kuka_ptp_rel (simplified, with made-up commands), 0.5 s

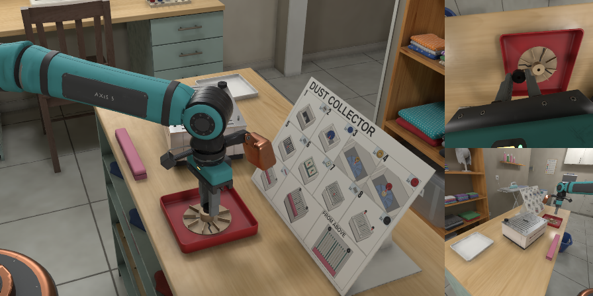R joints 58 13 85 0 81 -44, 446 -622 86, 0 -1 -100, 24 97 -1, 26. Camera -144 -1240 775, 60 59 -54, 70 -71 1

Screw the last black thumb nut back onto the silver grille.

PTP_REL {A1 -6.59, A2 0.42, A3 -3.23, A4 0.03, A5 2.69, A6 -32.94}
GRIP(0.0)
